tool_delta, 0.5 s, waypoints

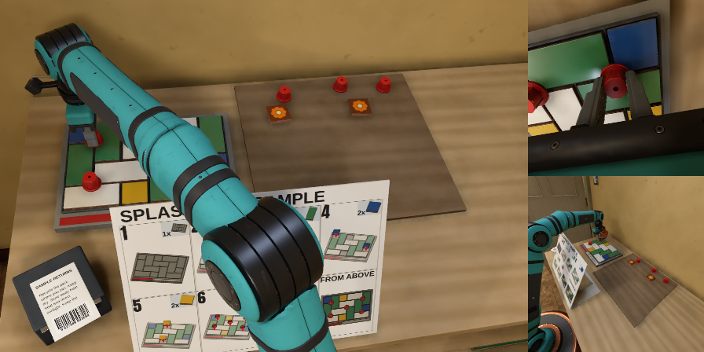R -311 833 700, 0 100 0, -16 0 99, 24. Base. Camera 884, 5 81 59, 100 -6 0

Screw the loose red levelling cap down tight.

R500500501500500592491 B500500500
